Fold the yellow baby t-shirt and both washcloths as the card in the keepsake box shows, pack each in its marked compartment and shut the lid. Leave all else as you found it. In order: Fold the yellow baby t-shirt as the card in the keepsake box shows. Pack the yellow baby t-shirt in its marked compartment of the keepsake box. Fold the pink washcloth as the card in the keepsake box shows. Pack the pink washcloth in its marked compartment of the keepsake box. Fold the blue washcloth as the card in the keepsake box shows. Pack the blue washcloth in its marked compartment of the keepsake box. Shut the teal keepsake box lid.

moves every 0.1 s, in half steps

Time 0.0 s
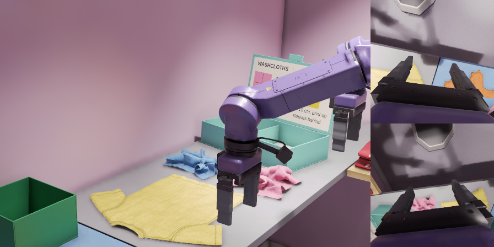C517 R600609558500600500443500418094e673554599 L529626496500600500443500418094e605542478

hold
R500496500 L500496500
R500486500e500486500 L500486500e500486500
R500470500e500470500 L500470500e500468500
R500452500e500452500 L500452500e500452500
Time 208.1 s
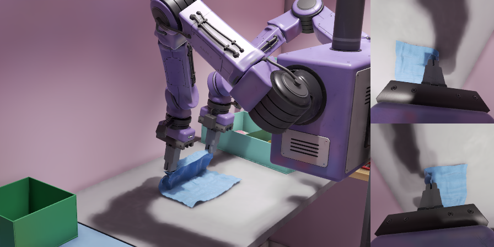C517 R522640628486598510579518441003e593538651 L492642593485598509422483561002e497525532

R556518459509502514500 L548518466509502514500e572458534
R555526461508502512500 L546524466509504514500e584464546
R551532463508502512500 L542530468509504514500e587476554
R547540464509502514500 L540538468507504515500e577492555
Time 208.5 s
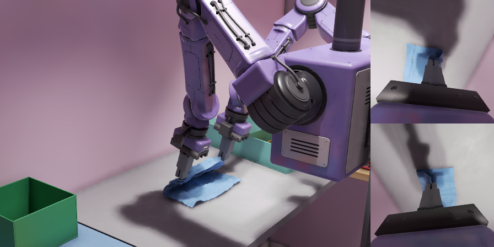C517 R531644622478596515576527441003e594535650 L500645588477596514425473561002e510519539

R544546467511502515500 L539544471507502515500e549510549
R539554471511502515500 L534550474509502516500e510532539
R532556475509502516500 L529550480511502515500e478546528
R524550482508502512500 L521546487511502513500e468548523
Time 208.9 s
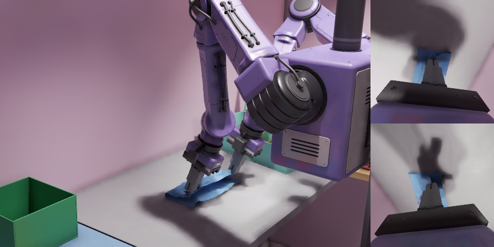C517 R538652617470593522573537442003e589539650 L506653583468593518429464561002e514523546

R515538487506500511500 L513536494507502510500
R508524493 L508522498
R503512497501500504500 L504510499503502503500
L502502499
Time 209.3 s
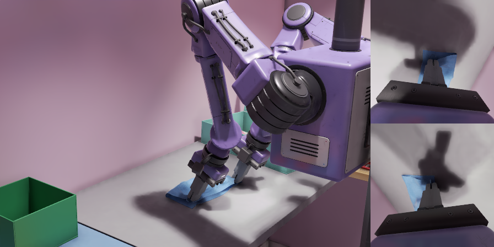C517 R540657615466591524571542443003e586544650 L508658582465591522431459560002e511528549

R500500500
hold
hold
R497500505 L494500502
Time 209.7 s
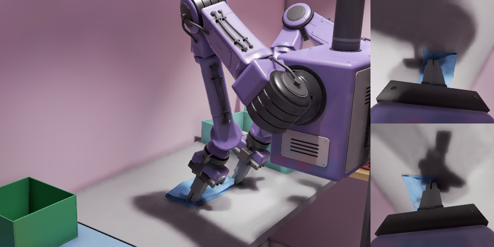C517 R540658615466591524571542443003e586544650 L508658582465591523432458560002e511528549

R496500508500500500513 L489500504500500500514
R497500509 L487500504
R498500507
hold
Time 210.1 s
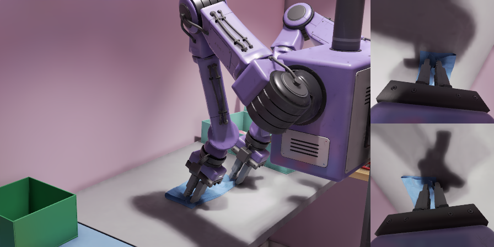C517 R540658617466591524571542443016e587544651 L506658583465591523432458560016e510528548

R501498502
hold
hold
hold
R507500496496500495500 L506500494496498495500
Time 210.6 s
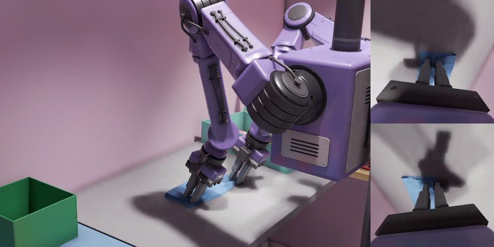C517 R540657617466591524571542443016e587544651 L506658583465591523432458560016e510528548

R514500491492500488500 L515500489491498486500
R522498484485500480500 L525498481486498477500
R527494481481502473504 L531496478482498470503
R529486478477502468500 L534490476479498467500
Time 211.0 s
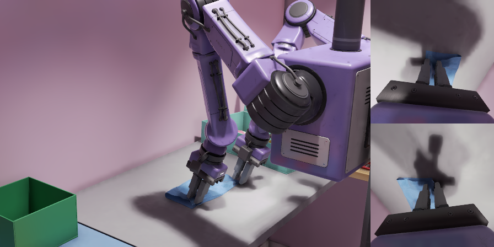C517 R542657615472594519574534441016e588541650 L509658581472594518428467561016e511526547

R527478479477502468504 L532480481479500467504
R518472486479510475500 L525472488483510472500
R510468493484518482504 L517466493487520479504
R505466496487528487500 L507462496489528487500
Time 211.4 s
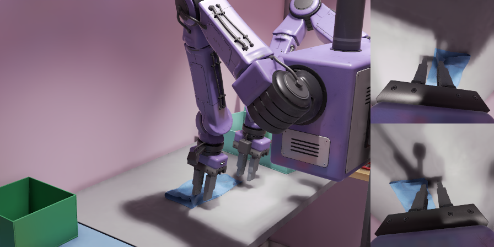C517 R547653613490599507575512435027e590536649 L514654578490599507426488566027e506523540

R503462501491534490503e527482504 L501458504491532490503
R504460507492536494500 L497454509491534492500
R502458512494536494504 L492450515494536494504
R500456515494536494500 L486444521494536494500
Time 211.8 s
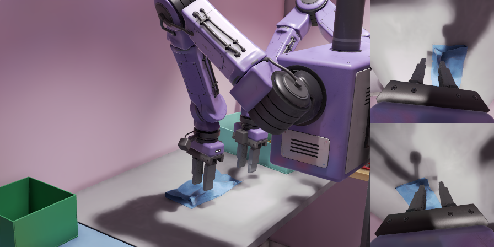C517 R547648613495600504563506422034e595532649 L514647579496600503437495578034e497524530

R495454516494536494500 L481442525494534496500
R494458514494530496500 L480448523494530496500
R494468513497524497500 L483460520495522497500
R499480509 L490476514497514499500
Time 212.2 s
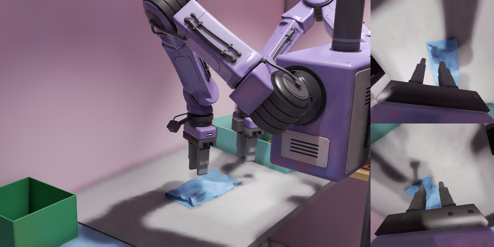C517 R546640616499600501545501411034e599529649 L510637583499600500454499589034e493525524

R499492504499506498500
hold
hold
hold
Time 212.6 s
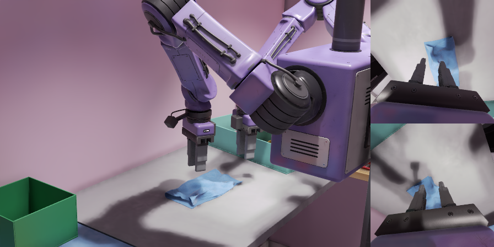C517 R546639616500600500543500410034e600528649 L510636584499600500457500590034e492525523

R501500502500508500500 L497500511499508498500
R501500504500516500500 L495500523499516496500
R501502504500528500500e499496498 L494502540499528496500
R501502504500536500500 L493504551498536494500
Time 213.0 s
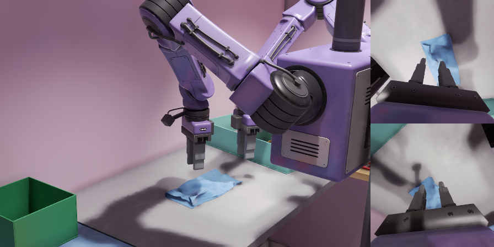C517 R546639617500600501534501406034e600528649 L509636588501600499466501594034e491528524

R501506504500542500500 L496504560500542494500
R501506504500544500500 L497506564500544494500
R501508504500544500500 L502508565500544494500
R499510503500542500500 L506510565498544494500
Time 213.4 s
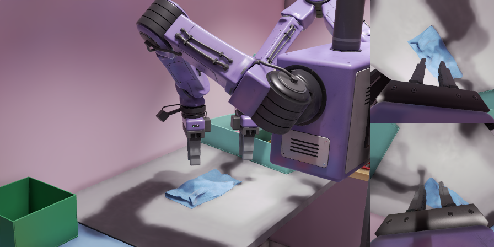C517 R546640617500600501509500400034e598526647 L508637598505600498491503600034e489535530

R497512505500542500500e487496492 L511512566498544494500
R497512505498542501500 L515514567500544494500
R497514503498544501500 L519514565500544494500
R497514503500544500503 L523516564499544492503e513558548
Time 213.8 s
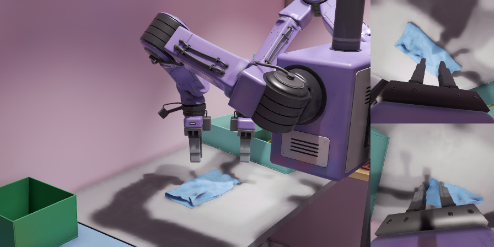C517 R546642618500600500488500401034e596525645 L510639608507600496514504599034e490543539

R496516501500544500500 L528518562498542492500e522560554
R494518502498544501500 L530522562498542492500
R490522501496544501500 L535528564496542493500
R489528504495544504500 L539534567496542493500
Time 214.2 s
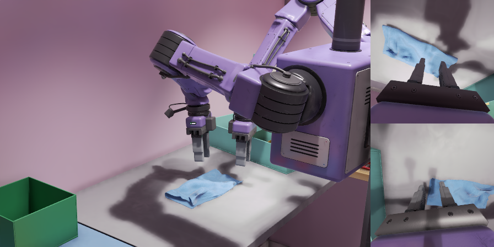C517 R545645618500600499460499408037e593525642 L516643620510599490541505591037e494554548

R484532503495544504500 L542542571494542494500
R482534504495542504500e472518497 L544546570496540493500
R484532501496536501500 L540542559496534495500
R487524500496526501500 L533534544496526495500
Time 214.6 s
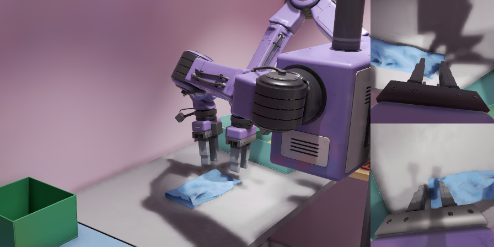C517 R542650619498600497442496419037e588527641 L521650630512598485558505581037e506566560

R492516501498516501500 L521520527
hold
hold
hold
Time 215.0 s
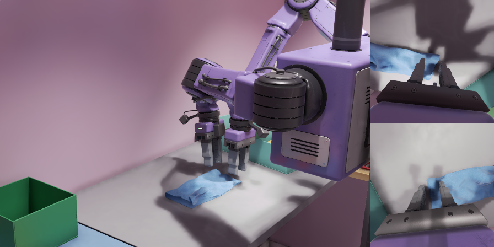C517 R541652619497600496436495423037e586528641 L524652633512598483563506577037e512571563

hold
hold
R499504498 L500504500
R499510498 L500510500
R499518496501500502500 L503518501502502499500
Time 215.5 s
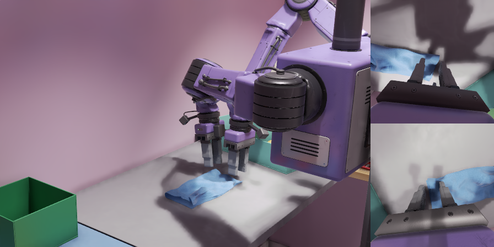C517 R541653619497600496436495423037e586529641 L524653633512598483563506577037e512571563

R499522498 L503522501
R499526496 L503526503
R497526497 L503526503501500502500
R497522497 L503522501
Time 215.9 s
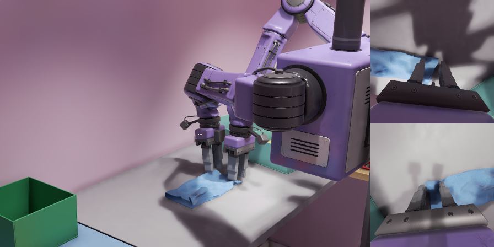C517 R541657618496600496436495423037e582530639 L525657634512598484564505577037e514574564

R497516499 L501516502
hold
R500504500
L500502500
hold
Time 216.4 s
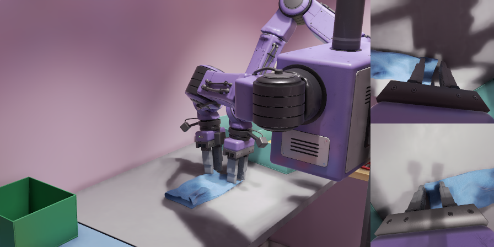C517 R540659618496600496436495423037e581532639 L525659634511598484564505577037e515576564

hold
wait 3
R500504500 L502502499
R500506500 L502504499
R499508498 L501508497
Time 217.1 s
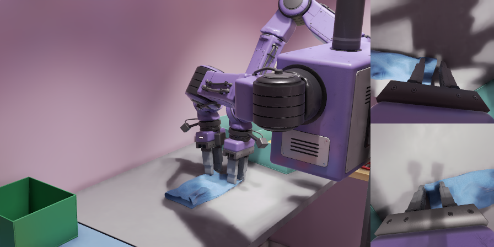C517 R540660618496600496436495423037e580532639 L525659634511598484564505577037e515576564

R499506498 L499508498
R499506498 L499506498
R500506500 L500506500
R500508500
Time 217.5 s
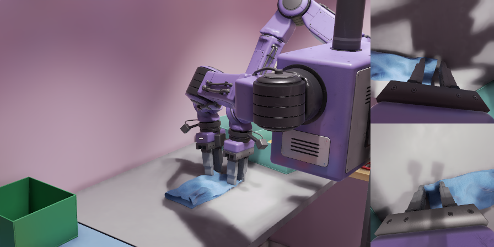C517 R540660618496600496436495423037e580532638 L525660634511598484564505577037e515576564

R499506498498500501494 L499506498500500500495
L499506496
R497506497496500501495 L496506495498500501490
R496506495 L494504494
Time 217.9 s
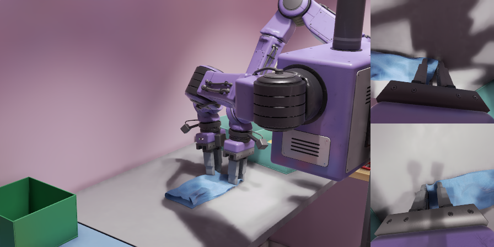C517 R540660618496600496436494423026e580533639 L525660634511598485564504577027e514576564

R494504494497500503494 L493504492496500501494
R494504494495500504500 L493506492495500504500
R494504494495500504494 L493506492495500504494
R496504493495500504500 L493506492
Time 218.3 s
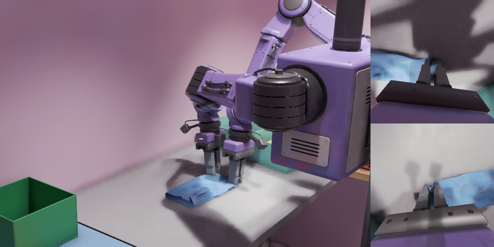C517 R540660617494600494436492423015e580533639 L524660633510598484564506577015e515576564

R496504493495500504495 L493506492495500504494
R494504494495500504500 L493504490495500504500
R494504494495500504495 L494504494495500504495
R494504496497500503495 L494506494496502501495
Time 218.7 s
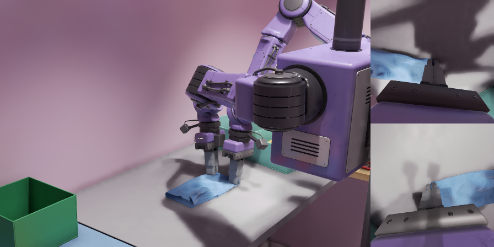C517 R539660616492599492436489424003e581533640 L524660632508598481563509577005e515576564

hold
L497506497
hold
L497506497500500500490
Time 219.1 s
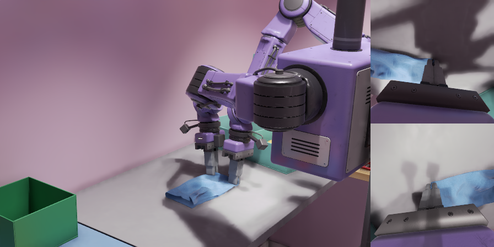C517 R539660616491599491436488424003e581533640 L523660631508598481564510576005e515576564

R499504498
hold
hold
hold
hold
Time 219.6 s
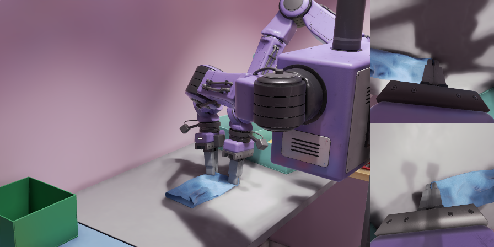C517 R539660616491599491436488424003e581533640 L523660631508598481564510576004e515576564

hold
hold
R499506498e509514516
Re526532540
Re544550564
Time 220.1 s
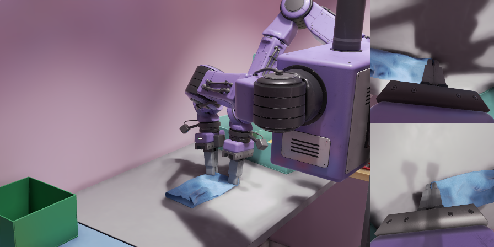C517 R539660616491599491437488424003e582535642 L523660631508598481564510576004e515576564

Re553566573
Re559576573
Re562588568
Re561592558
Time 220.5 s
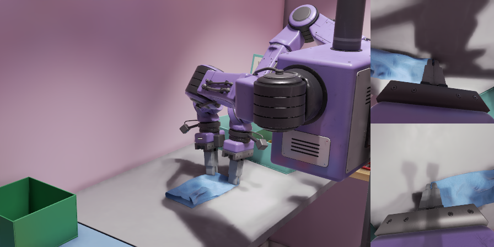C517 R539660615491599491437488424003e591546654 L523660631508598481564510576004e515576564

Re563596551
Re560598542
Re559600533
Re556600524 Le499504498
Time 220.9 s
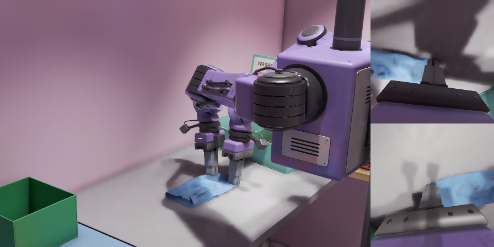C517 R539660615491599491437487424003e601561662 L523660631508598481564510576004e515575564

R498498501e540578512 L497498497
R495486497503500497500e516538505 L494486496501500497500
R491470490504500494500e489500497 L488470489504500494500
R486454482508500493500e468478493 L484454482508500493500
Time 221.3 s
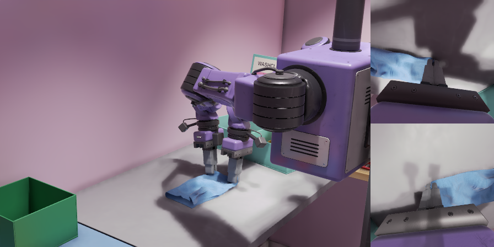C517 R538658615493599492436490424003e605570663 L522658630509598482564508576004e512574563

R479446475510500493500 L479446473510500493500
R475446468510500491500 L475444468510500491500
R470450466510502491500 L469450464510500491500
R467454462510502491500 L467454462510500491500
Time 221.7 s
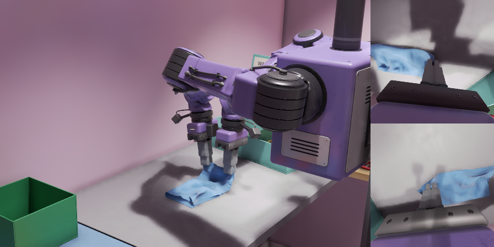C517 R534650610497600497436496423003e597564660 L519650626513598487564501577004e501564556

R466460459510502493500e435470466 L463460457510500491500
R462466455510500493500e430476459 L464466453508502491500
R462474453510500493500e428478454 L461474452508502491500
R459480452510500493500e426482448 L459480450508502491500
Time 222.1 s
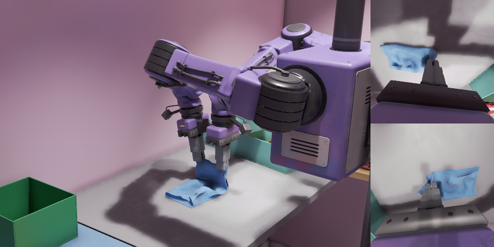C517 R528643602502600504435505424003e586559654 L512643617518598493565493576004e491558546

R459488450510502493500e427486444 L457488451510500493500
R457492451510502493500e431494442 L456492449510500493500
R457498451510502493500e432500438 L458500448510500493500
R459506450510500493500 L458506448508500491500
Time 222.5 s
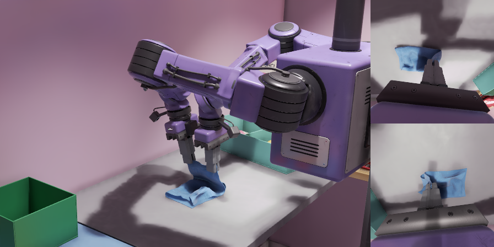C517 R521642594507599510435512425003e574557644 L505642609522597499564486575004e483557534

R461514450510500493500 L459514450508500491500
R461522452510500493500 L459522450510500491500
R462528455510502493500e446522429 L461530452510502491500
R463534457510502493500e451540432 L464536455510502491500
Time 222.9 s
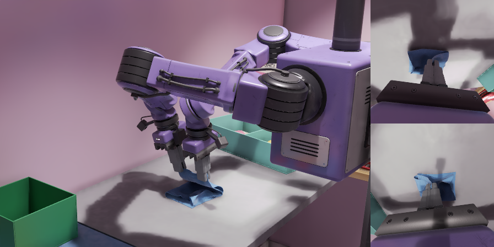C517 R515645587511598515436519426003e564559633 L499645602527596503563480575004e478559523

R469542462510502491500e458546436 L466542460510502493500
R472548467512500492500e461548433 L471548467512500492500
R479548475510500493500e468542439 L477548474510500493500
R486542482509500495500 L483542480508500493500
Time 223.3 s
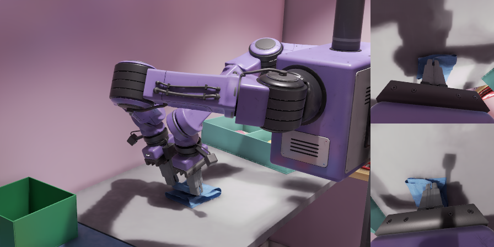C517 R510653581517596522436527428003e558566622 L494653596531594509563472573004e475564515

R490526489505500496500 L490528489507500496500
R496514495
hold
hold
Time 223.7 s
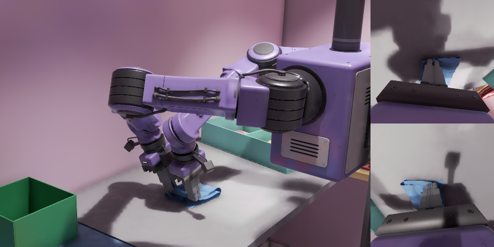C517 R509656580518595524437530429003e556569617 L493656594533594512562469572004e474567512

hold
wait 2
R499502498 L499502498
R497504497500500500513 L499504496500500500512
R496504493 L495504491
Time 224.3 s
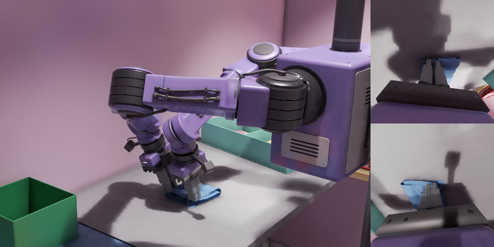C517 R509656579518595524437530429003e556569617 L493656594533594512562469572009e474567512

R493502490 L493502490
L493500492
hold
hold
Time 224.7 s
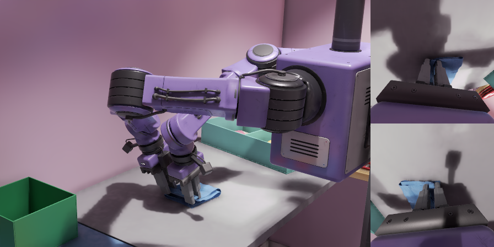C517 R508657578518595524437530429016e555570615 L491657593533594512562469572016e474567511

R500500500
hold
hold
R493500490496500506500 L493500490493500504500
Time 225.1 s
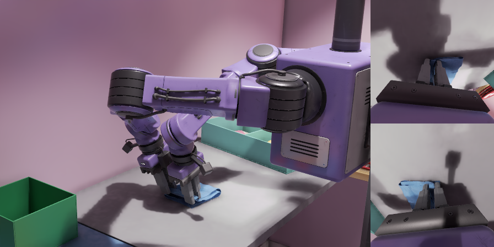C517 R508657578518595524437530429016e555570615 L491657593533594512562469572016e474567511

R483498480489500510504e503510510 L483498480487500511504
R474490471478500518500 L476490470478500518500
R470478466474500523505 L470478466474500523509
R479458475475500521500 L471462467475500521500
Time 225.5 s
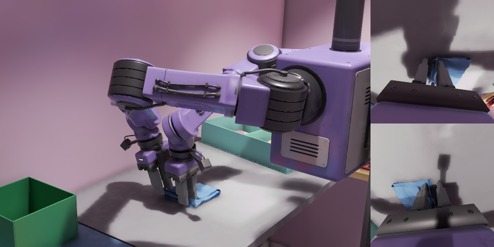C517 R504655574511598515435518426025e556570618 L488655588526597502564481574025e475563513

R493444490480500517505 L471450474480500517505
R506440504485500513500e525470553 L474442479485500513500e503464497
R513446513489500510500 L475442481489498510504e503464491
R514462518492500507500 L479444480492490509500e501466479
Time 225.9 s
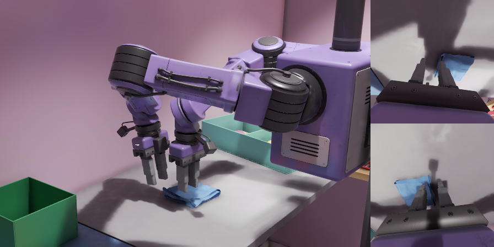C517 R504645574501600504434504425030e560566627 L483645584517598492565495576034e475556513

R516478522495500504503 L480448477496480508503
R516490524 L483452472498472507500
R516494524498498501500 L483454468500468506504
R517496526 L484454463501466508500
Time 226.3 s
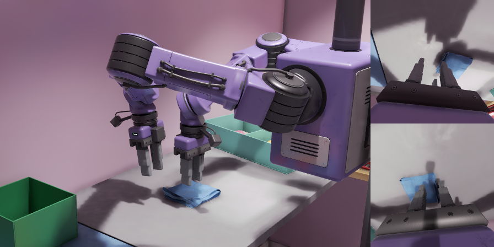C517 R507643578500600502434502425033e563563632 L480637579514599494552498585041e476550507

R517496526498498501500 L487456460501466508503
R518496530498500501500 L488456458501468508500
R518496530498500501503e525500532 L490458455500468506504
R519498532498500501500 L490460451500468506500
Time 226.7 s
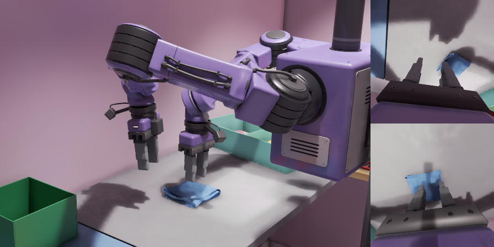C517 R509643582499600501434500424036e567562637 L478631573510599497537499593048e477544497

R519498534498498501500 L491462446500466506503
R520498536498498501500 L492464444500466506500
R520498536498498501500 L493466439501468508504
R521498538e531500532 L496468436499468509500
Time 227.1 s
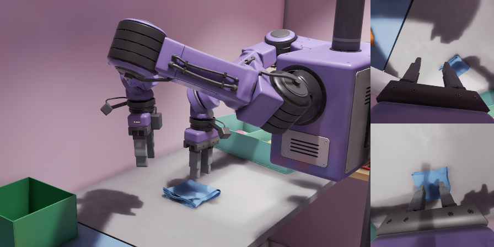C517 R513642588499600500435499424036e571562642 L477624562506600499517500599055e479541486

R519498540498500501504e534504533 L499470431499468509503e519502422
R520500542498498501500 L499474427498466507500
R520500542 L501476426500468506500
R517500534498498501500 L502482434499474504500
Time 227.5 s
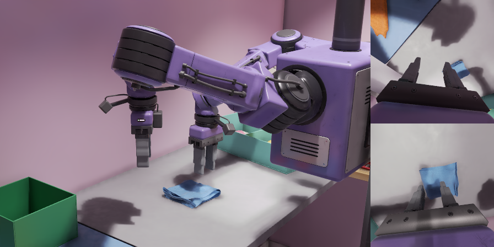C517 R516642595498600498436498423040e577563648 L477620551502600500498500600058e483542472

R513500527498500501500 L502488449499480504500
R509500516 L502494468
L500498485499494503503
R501500504
